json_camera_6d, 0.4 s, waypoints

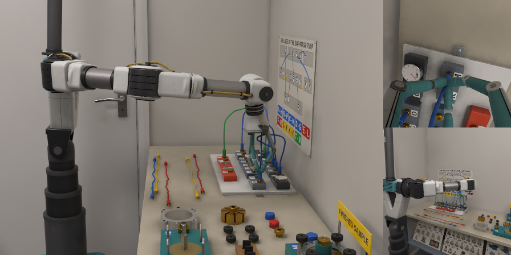R 230 143 1720, 12 94 33, -96 3 28, 0, tips 0 -5 199, 4 3 198, -6 6 200. Base. Camera 583, 0 -98 -21
{"arm": {"position": [0.230, 0.143, 1.720], "rotation": [-0.251, 0.349, -0.903, -0.961, 0.025, 0.277], "gripper": 0.000, "thumb": [0.000, -0.005, 0.199], "index": [0.004, 0.003, 0.198], "middle": [-0.006, 0.006, 0.200]}, "base": [0.000, 0.000, 0.000]}

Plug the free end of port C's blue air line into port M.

{"arm": {"position": [0.230, 0.141, 1.717], "rotation": [-0.253, 0.340, -0.906, -0.961, 0.022, 0.276], "gripper": 0.003, "thumb": [0.000, 0.005, 0.195], "index": [-0.003, -0.002, 0.194], "middle": [0.008, -0.005, 0.194]}, "base": [0.000, 0.000, 0.000]}
